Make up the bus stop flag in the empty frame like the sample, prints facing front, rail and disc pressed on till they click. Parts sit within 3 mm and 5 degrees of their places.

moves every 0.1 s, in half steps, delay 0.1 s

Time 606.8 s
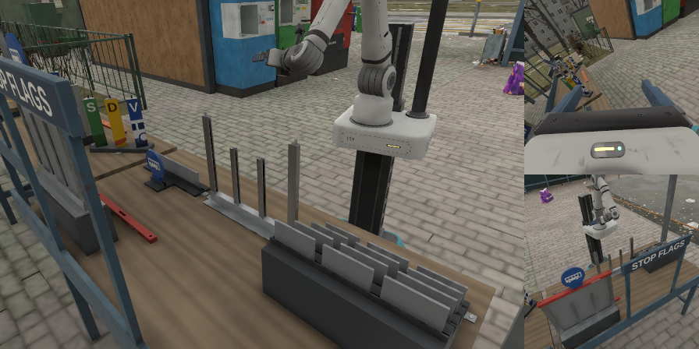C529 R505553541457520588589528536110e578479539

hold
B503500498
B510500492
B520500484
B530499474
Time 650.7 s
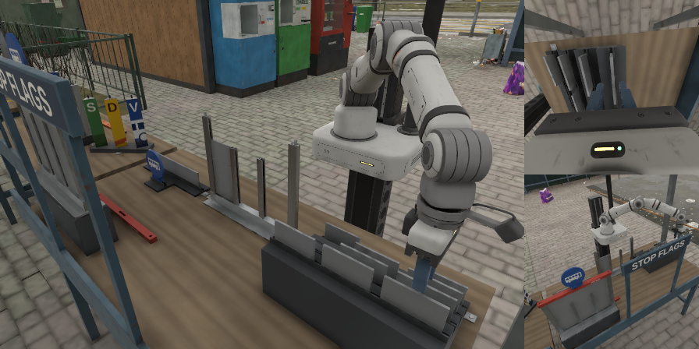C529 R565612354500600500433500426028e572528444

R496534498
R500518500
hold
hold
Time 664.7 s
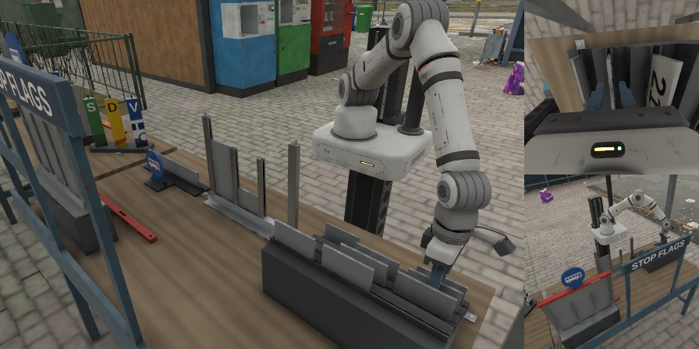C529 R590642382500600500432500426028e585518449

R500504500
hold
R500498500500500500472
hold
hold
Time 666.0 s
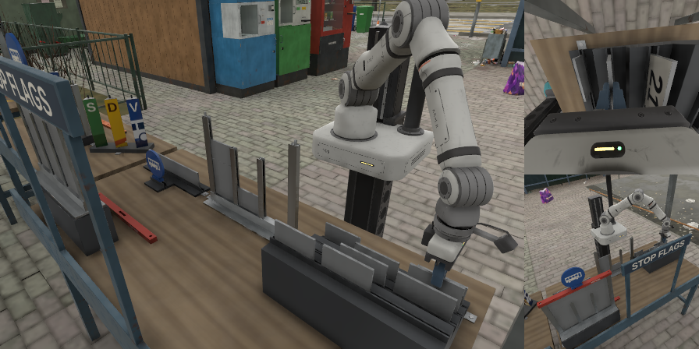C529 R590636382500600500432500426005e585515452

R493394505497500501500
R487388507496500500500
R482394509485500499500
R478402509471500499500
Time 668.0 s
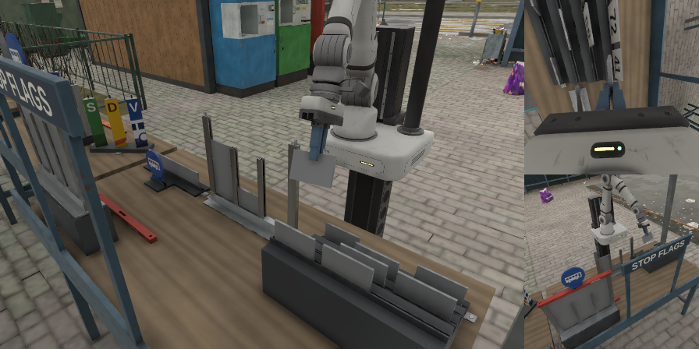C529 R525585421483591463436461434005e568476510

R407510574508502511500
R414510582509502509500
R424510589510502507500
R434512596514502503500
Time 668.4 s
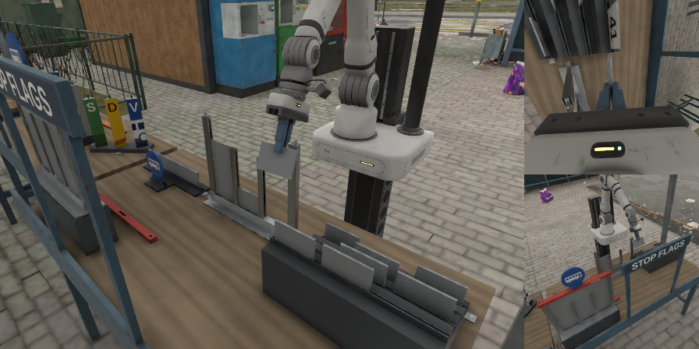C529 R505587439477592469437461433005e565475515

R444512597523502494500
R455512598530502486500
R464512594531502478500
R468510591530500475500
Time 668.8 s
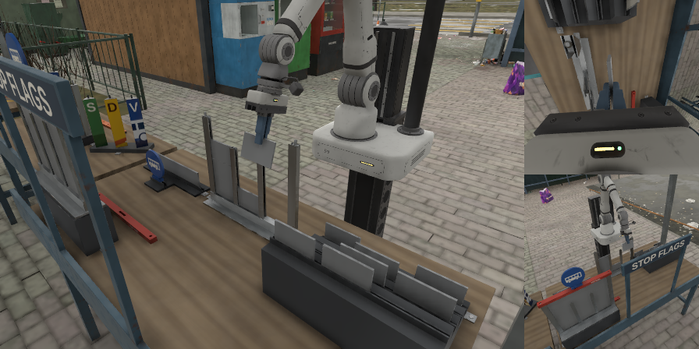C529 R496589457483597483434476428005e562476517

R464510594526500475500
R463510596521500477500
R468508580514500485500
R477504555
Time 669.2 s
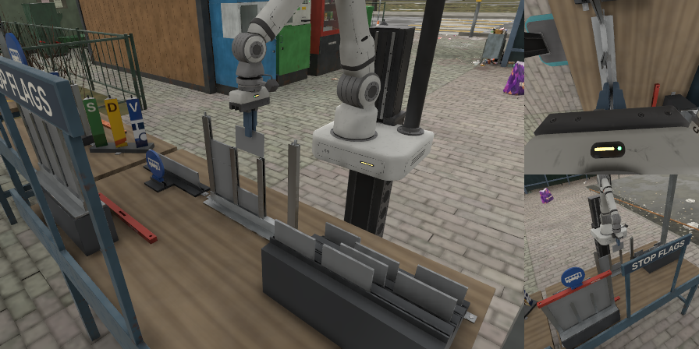C529 R489591476500600499432499426005e554477517

R488502528503500499500
hold
hold
hold
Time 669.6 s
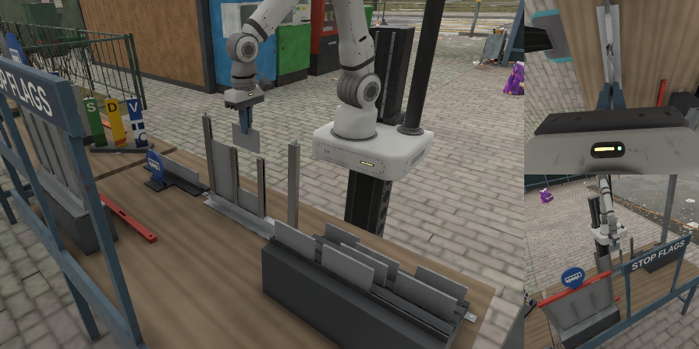C529 R487592481501600501432501426005e552478518

hold
R500508500
R500516500
R500522500
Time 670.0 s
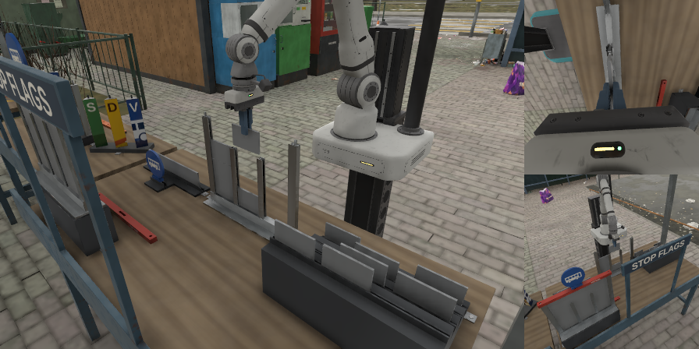C529 R487593481501600501432501426005e552478518

R500524500
R500538500
R498552499
R497574501
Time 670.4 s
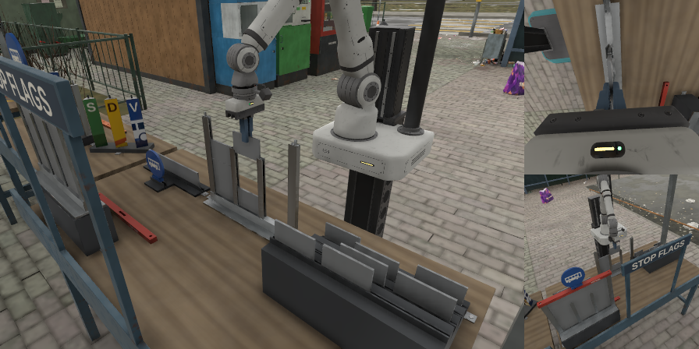C529 R487601481501600501432501426005e547480515

R499590502
R499598502
R499594502
R499576502
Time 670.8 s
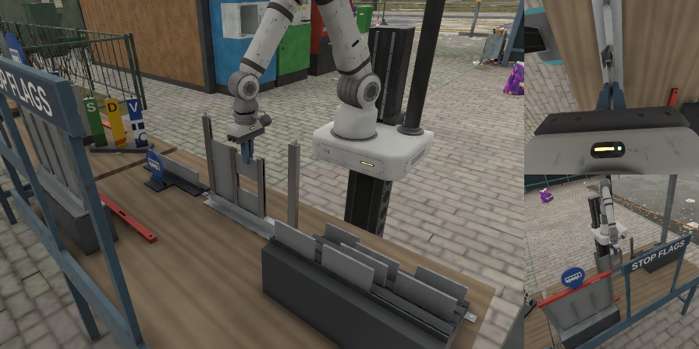C529 R487621481502600501432502426005e535487508

R499556502
R499536502
R499522502
R499510502
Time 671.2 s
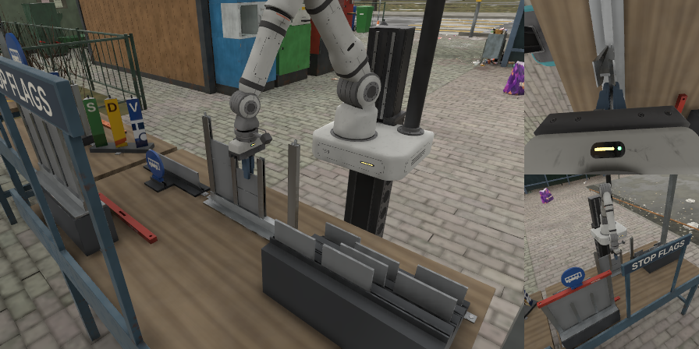C529 R487629482501600501432501426005e529490505

hold
hold
R498500499500500500500
hold
hold
hold
R500500500
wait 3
R500500500500500500523
hold
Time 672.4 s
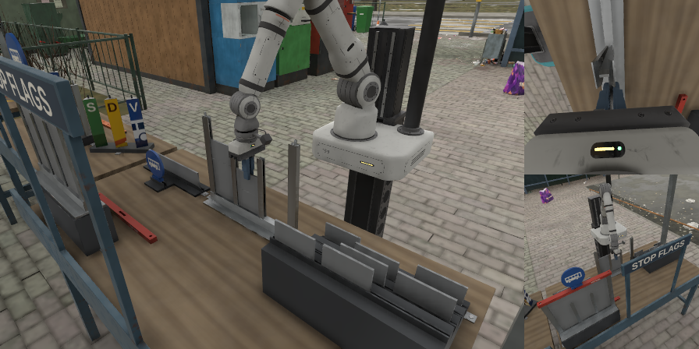C529 R487629481501600500432501426005e529491505

hold
hold
hold
hold
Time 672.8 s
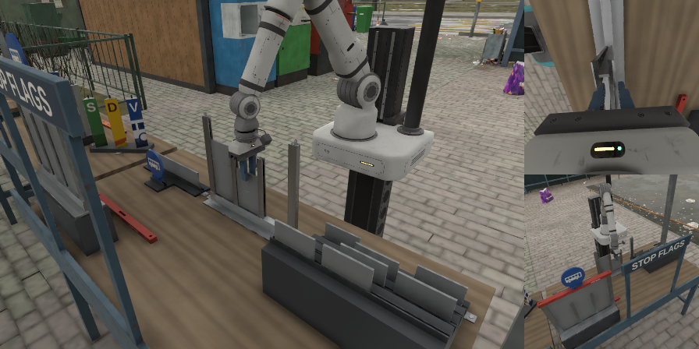C529 R487629481501600500432501426028e529491505

R500494500
R500476500
R500454500499498502500
R504422497498486504500
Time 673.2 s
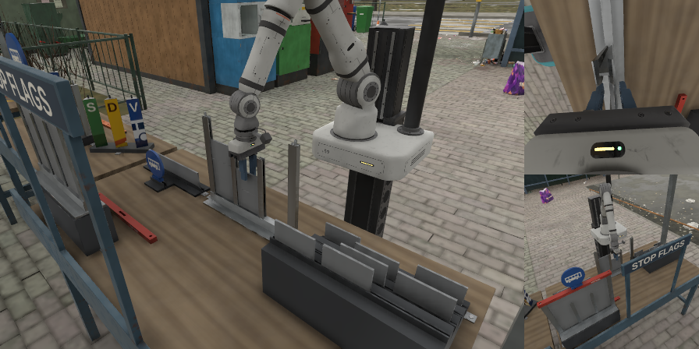C529 R487626481501600500432501426028e532488507

R506398492496474507500
R509386482493460519500
R512390472487448531500
R519400458484440541500
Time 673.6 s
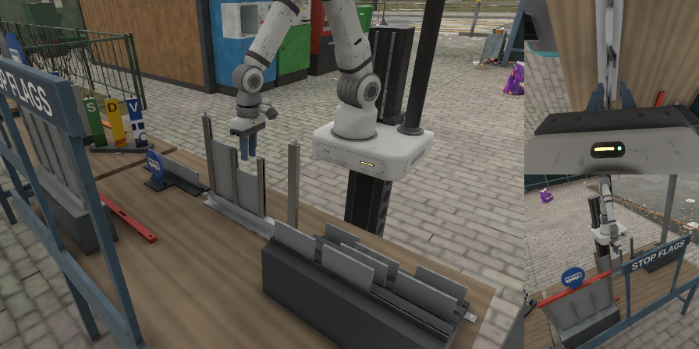C529 R488608480495600497446494416028e545481513

R528414445486436542500
R544434426494430535500
R555456413501426525500
R561482410508422520500
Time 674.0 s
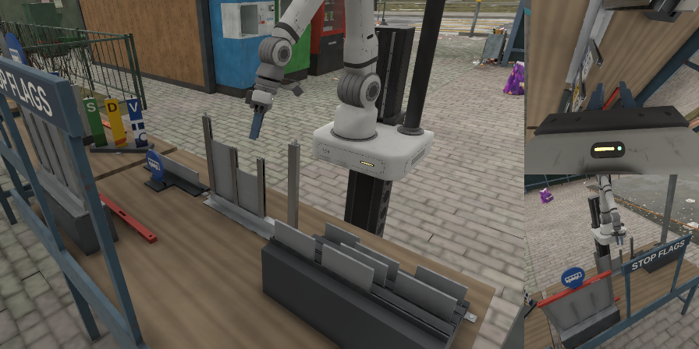C529 R495589466472593478501477403028e568474524

R561502410512422517500
R562518413514422516500
R560528416514422516500
R558536420513422518500
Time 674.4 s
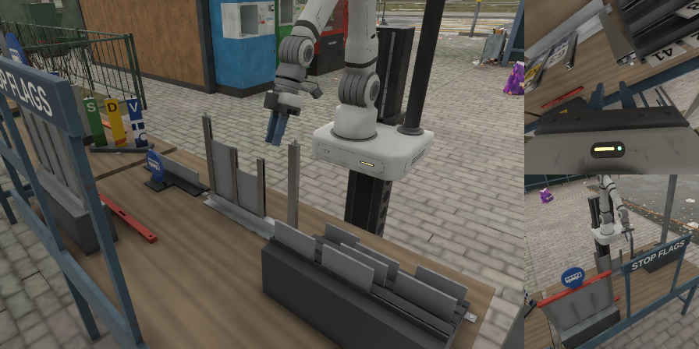C529 R508590448475592471556489418028e567475518

R557540421512422520500
R556544421512422520500
R558544420512422520500
R558546420510422521500
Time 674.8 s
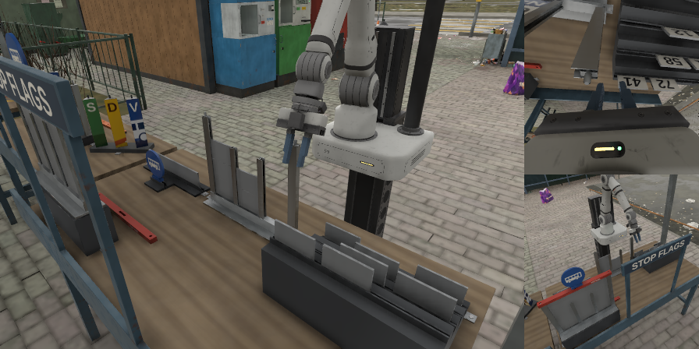C529 R518597433479592467589504455028e565477509

R561546419510422521500
R563548420519424516500
R565548421526426511500
R565550423536430505500
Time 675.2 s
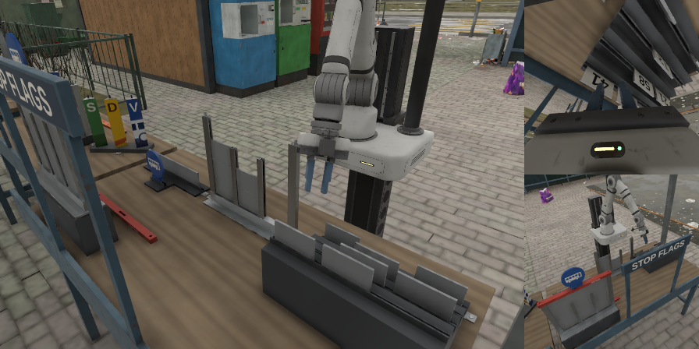C529 R533608414487594468597519517028e563484489

R565550425541434498500
R565548425542440497500
R560544429536448496500
R548534446522462496500
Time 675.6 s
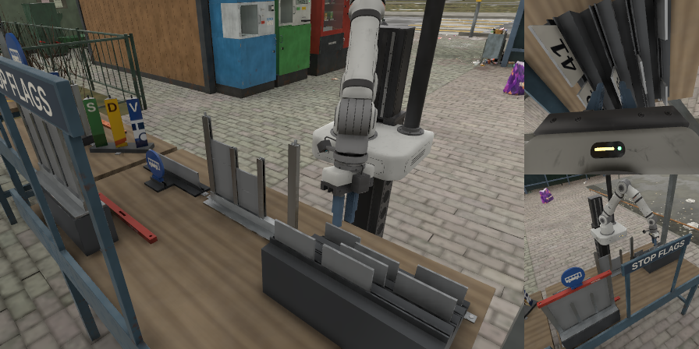C529 R546618398498600493577506563028e564498468

R531522464511476496500
R513510482
hold
hold
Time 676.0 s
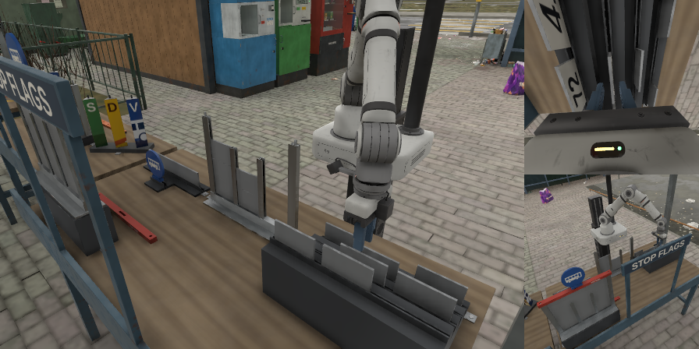C529 R551622391500600501567500574028e565504462

hold
hold
R500502500
R498518499
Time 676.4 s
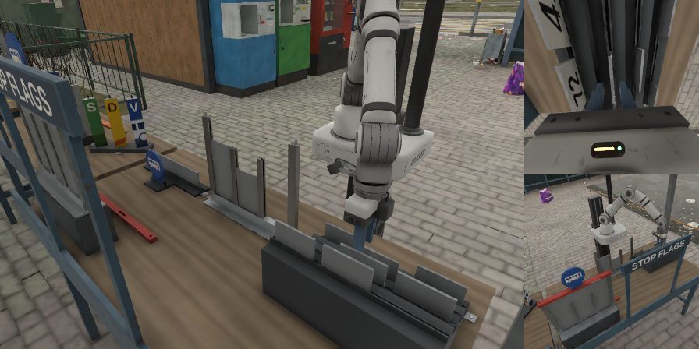C529 R551622392500600500567500574028e565504462

R498534499
R499540497
R498532499
R500518500
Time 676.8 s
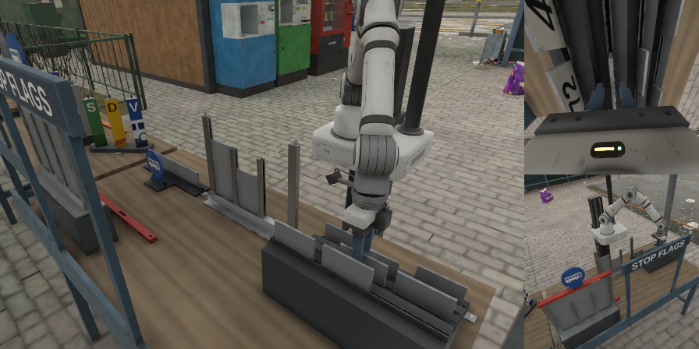C529 R551629391500600500567500574028e565506460

R500506500
hold
R500500500500500500472
hold
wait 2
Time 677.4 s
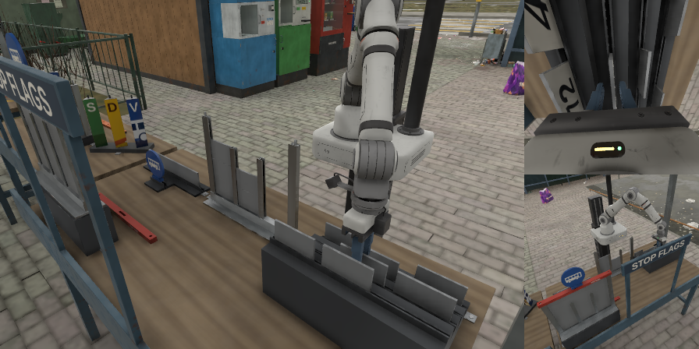C529 R551630391500600500567500574024e564508458

hold
hold
hold
hold
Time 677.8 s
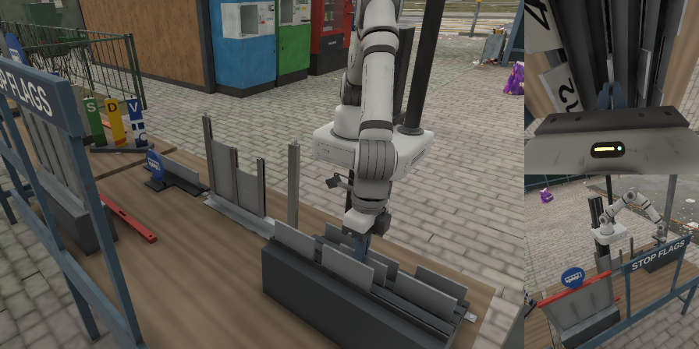C529 R551630391500600500568499574005e564508458

R500496500
R500482500
R500462500
R500436500
R500416500497500501500
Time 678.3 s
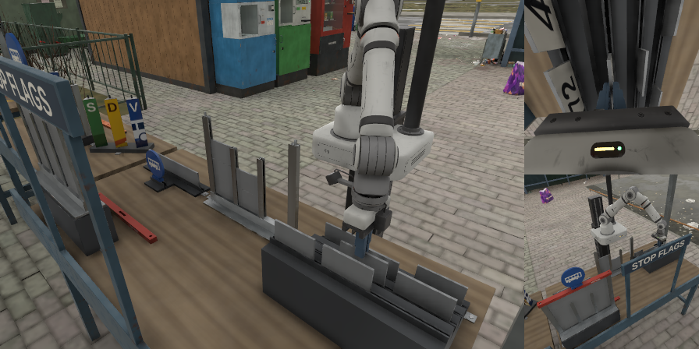C529 R551627391501600500568499574005e565506460

R498404499489500504500
R499400497479500505500
R500404496470500505500
R499412493466500505500
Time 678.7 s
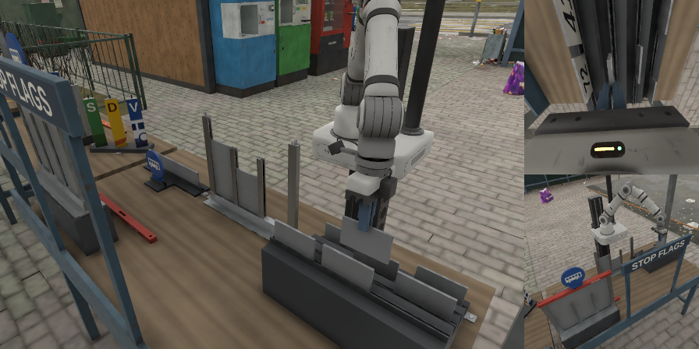C529 R551605391498599490567509573005e568493475

R497416492463500506500
R496414496465500507500
R492406503470500507500
R489398512477500506500
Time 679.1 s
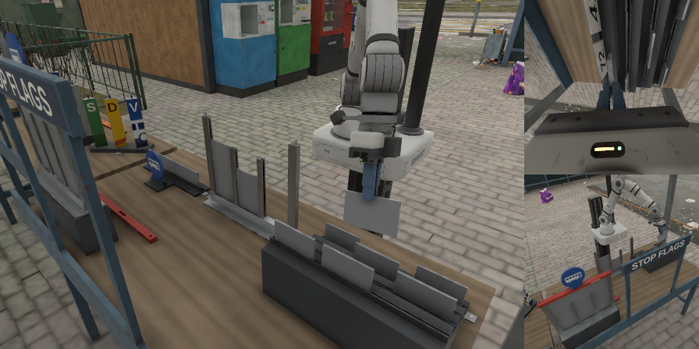C529 R550587389493593465566530568005e570483490

R483396525
R476402539498502504500
R463416555503502504500
R456430570504502504500
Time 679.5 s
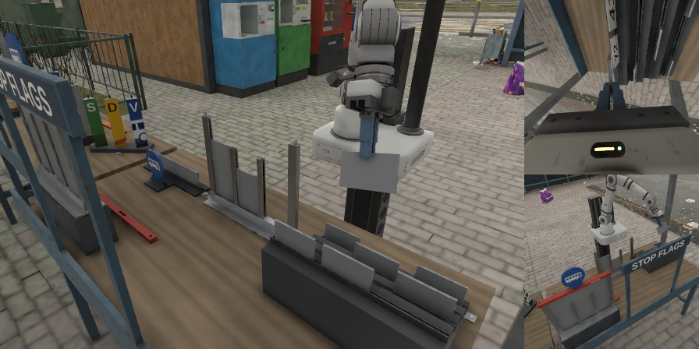C529 R546567395490590458566537565005e572477506

R450450582506502505500
R444468588505502507500
R442488589505502507500
R442500594508502506500
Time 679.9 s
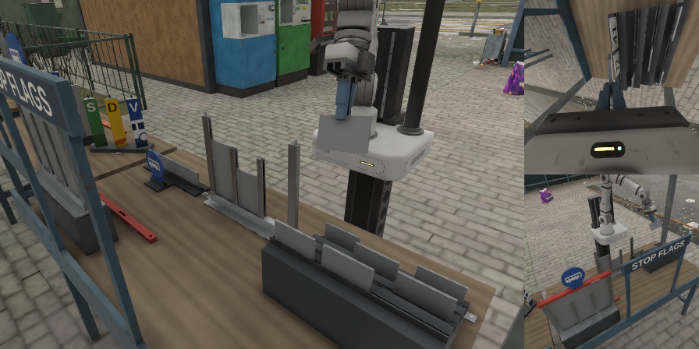C529 R535557412486591461565538566005e574474520

R442512594513502505500
R443520595517502502500
R448524590524502496500
R452524586531500491500
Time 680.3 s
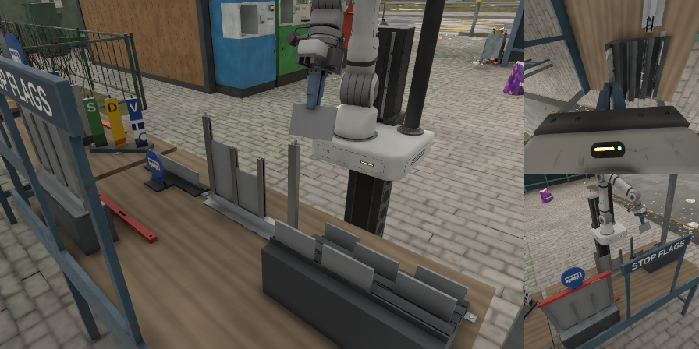C529 R525559430484593468565534568005e575473527

R457524581534500486500
R457524581534500481500
R455522585530500481500
R453522584523500485500
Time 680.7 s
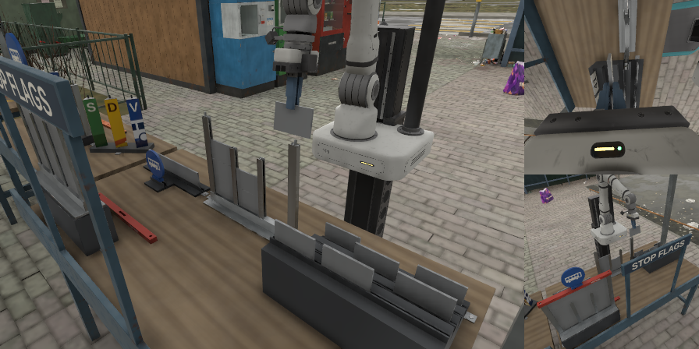C529 R514564450495600492567509573005e571474523

R461518568515500492500
R471512548
R486506524503500499500
hold
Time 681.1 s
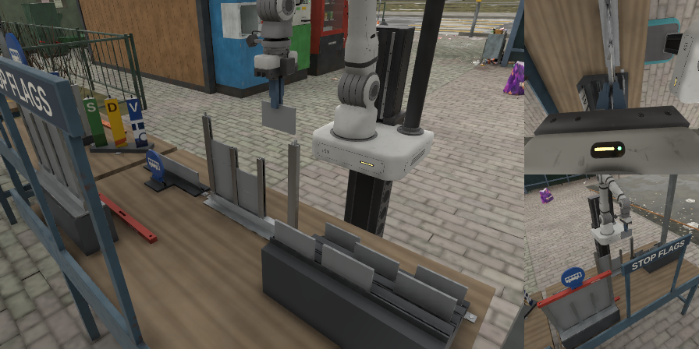C529 R507567463501600501568499574005e569474523

hold
hold
R500508500
R497516501499500502500
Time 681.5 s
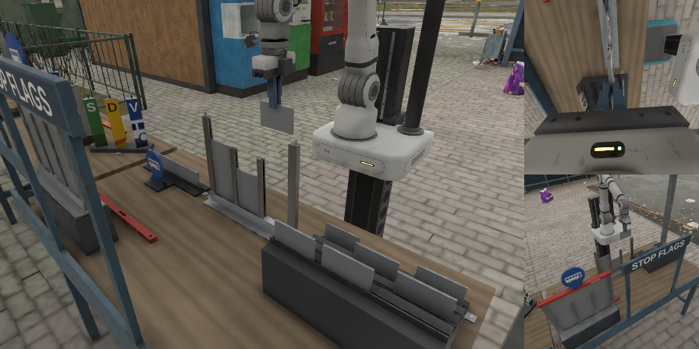C529 R507567463501600501568498574005e568474523

R497520501
R497520501497500501500
R500524500
R500530500
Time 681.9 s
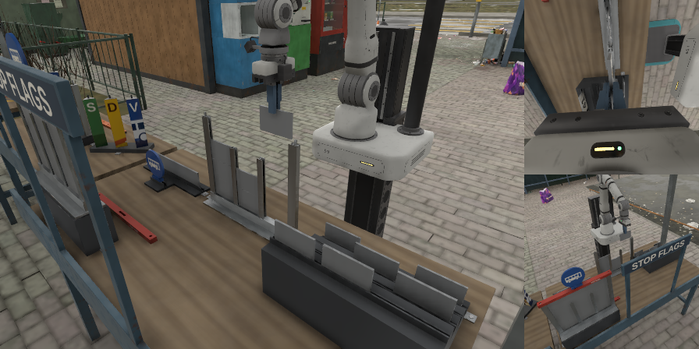C529 R507572463501600500568500574005e567474522

R500546500
R500566500
R498582499
R500588500
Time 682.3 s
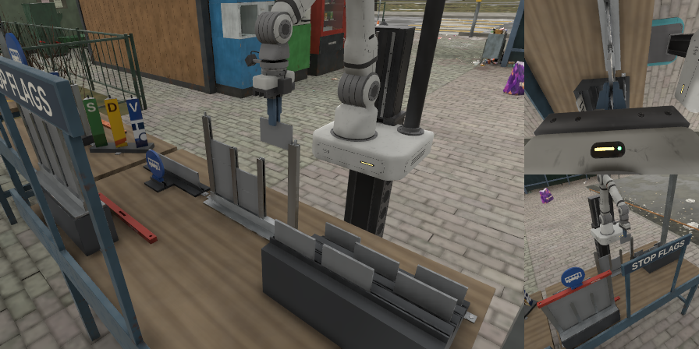C529 R507581463501600500568500574005e564475519

R500586500
R500584500
R500594500
R500604500
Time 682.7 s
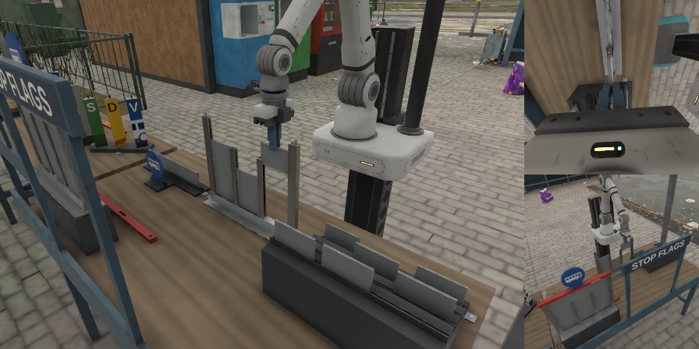C529 R507602463501600500568500574005e554479509

R498608499
R498610499
R498610499
R500606500
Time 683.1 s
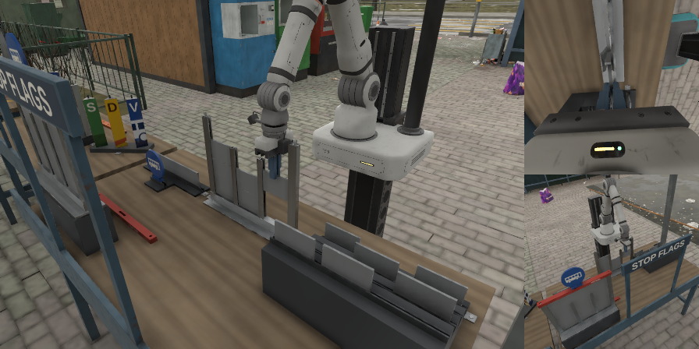C529 R507625463501600500568500574005e540488496

R500590500
R500570500
R500544500
R500526500
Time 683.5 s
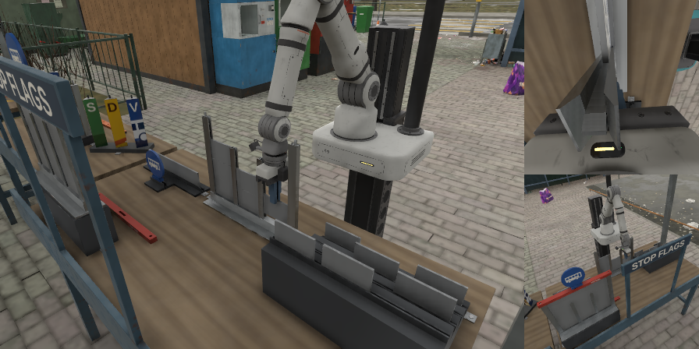C529 R507641463501600500568500574005e533496488

R500512500
hold
hold
R500500500
hold
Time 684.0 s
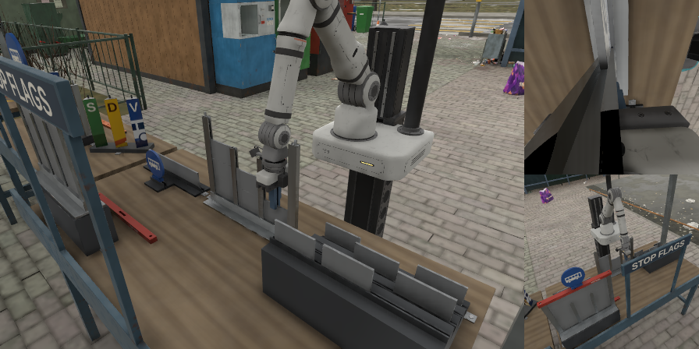C529 R507645463501600500568500574005e531499486

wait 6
R500500500500500500523
hold
hold
hold
hold
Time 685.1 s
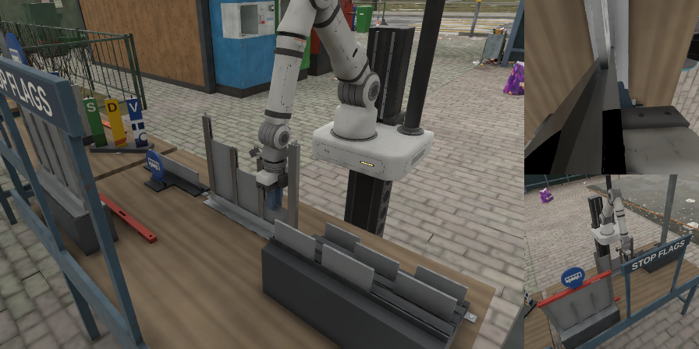C529 R507645463501600500568500574028e531499486

hold
R500494500
R500476500
R500452500
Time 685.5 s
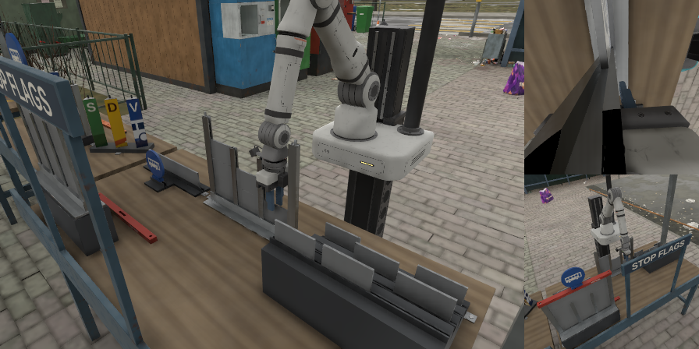C529 R507643463501600500568500574028e532497487

R499422502
R501400503
R502390501
R502390501
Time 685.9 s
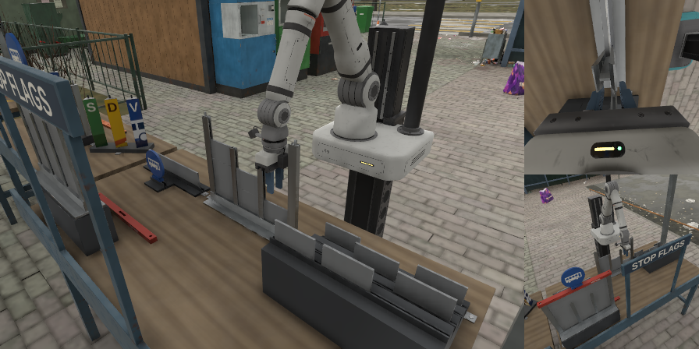C529 R507624463501600500568500574028e543486498

R500390500
R501390498499500502500
R498390490491500509500
R498396481483500516500
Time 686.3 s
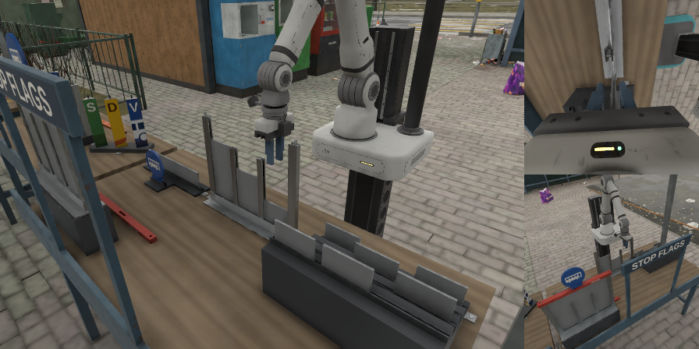C529 R507604463499600499568502574028e553479508

R499406470478500522500
R499418457474500525500
R500436433471500521500
R505460411471500517500
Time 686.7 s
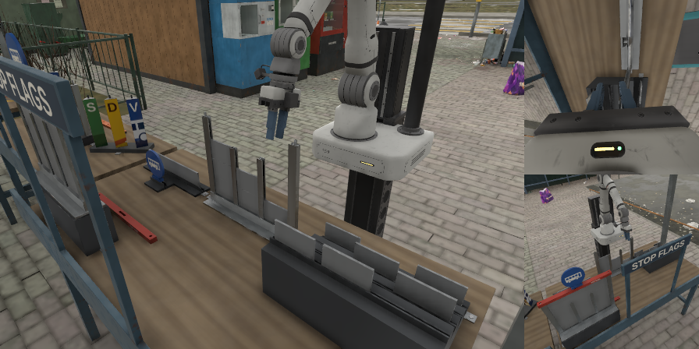C529 R507584453482596479565528571028e569474522

R507494396477500511500
R509522393485498504500
R510544395492498498500
R511556403498498495500
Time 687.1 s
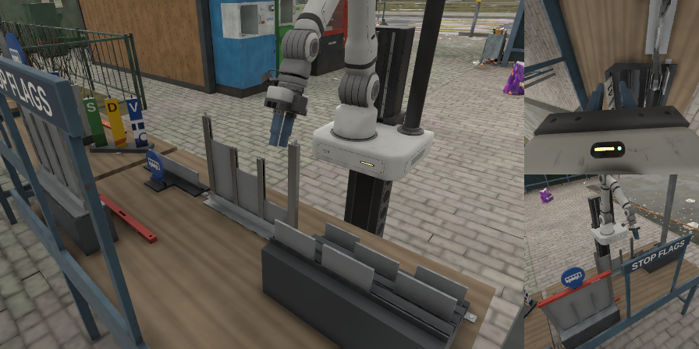C529 R508585434477592468563539567028e567475516

R515564413511498488500
R515564422521498481500
R514560428528500480500
R513554435530500480500
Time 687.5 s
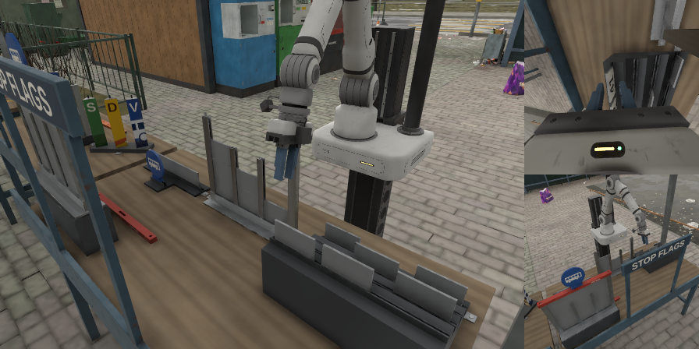C529 R511597417487597477566526571028e557482497

R513554435530500481500
R513554435526500484500
R510544445517498488500
R506530461507498495500
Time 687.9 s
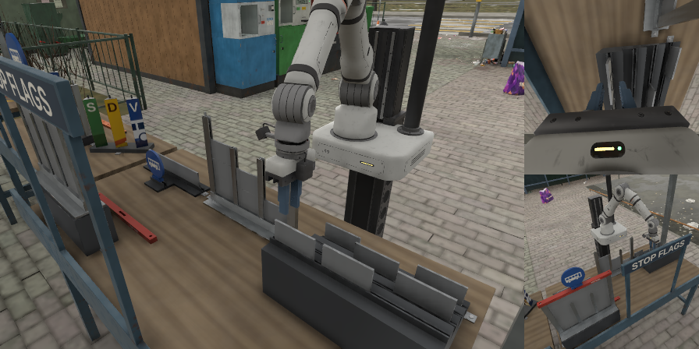C529 R513609403499600498567502574028e550496476

R502512483503500499500
hold
hold
R502500501
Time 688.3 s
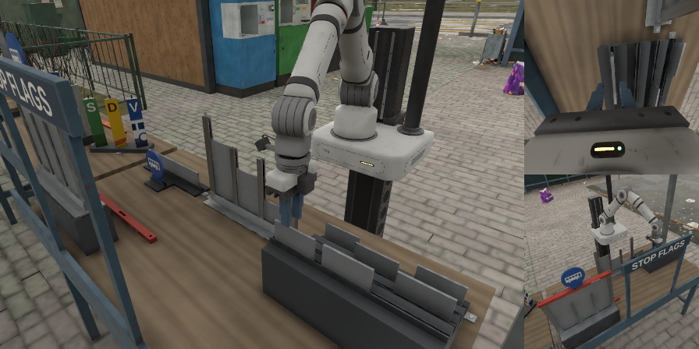C529 R514611399500600500567500574028e548502470

hold
R500502500
R502512501
R504524502
R504536502
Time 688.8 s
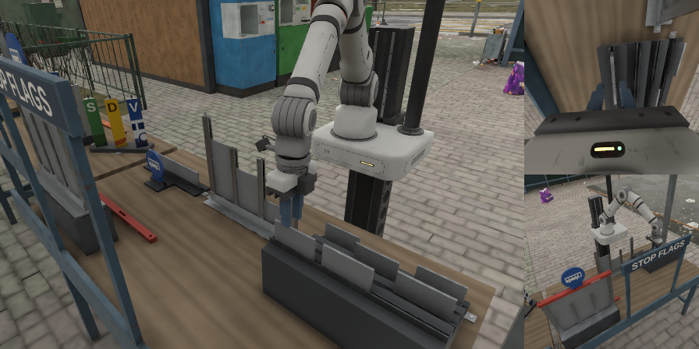C529 R514613400500600500567500574028e548502469

R502540501500502500500
R500536500
R500524500
R500510500
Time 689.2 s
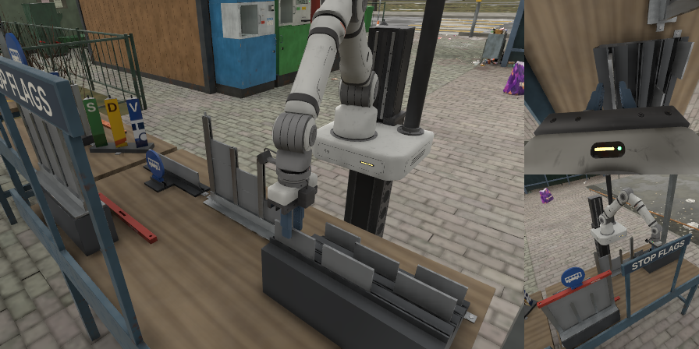C529 R514621400500600500568500573028e547505466

hold
R500500500500500500472
hold
hold
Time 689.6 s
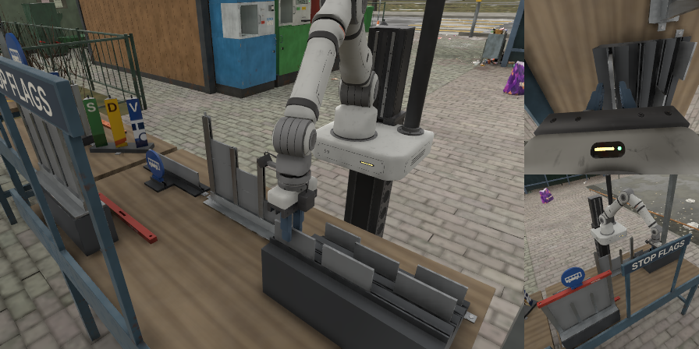C529 R514621400500600500568500573028e547506466

hold
hold
R498500499
hold
